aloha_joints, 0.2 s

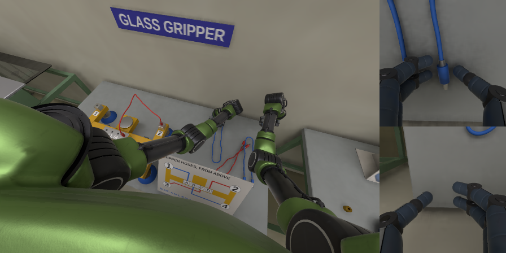R joints 4 32 70 -39 -93 -106, 665 -329 890, 0 0 -100, -11 99 0, 28, tips 0 -23 145, 12 22 146, -12 22 146. L joints -30 40 45 -36 -102 -66, 614 -14 817, 0 0 -100, 7 100 0, 28, tips 0 23 145, 12 -22 146, -12 -22 146. Torso joints 632. Base. Camera 97 19 1620, 47 16 -87, 31 -95 0
[-0.525, 0.697, 0.782, -0.631, -1.777, -1.152, 0.22, 0.000, 0.023, 0.145, 0.012, -0.022, 0.146, -0.012, -0.022, 0.146, 0.066, 0.564, 1.228, -0.682, -1.624, -1.845, 0.22, 0.000, -0.023, 0.145, 0.012, 0.022, 0.146, -0.012, 0.022, 0.146, 0.632, 0.000, 0.000, 0.000]

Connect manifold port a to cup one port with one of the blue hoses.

[-0.525, 0.698, 0.774, -0.628, -1.771, -1.150, 0.16, 0.000, 0.019, 0.145, 0.012, -0.017, 0.146, -0.012, -0.018, 0.146, 0.066, 0.566, 1.225, -0.682, -1.623, -1.844, 0.22, 0.000, -0.022, 0.146, 0.012, 0.023, 0.146, -0.012, 0.022, 0.146, 0.632, 0.000, 0.000, 0.000]
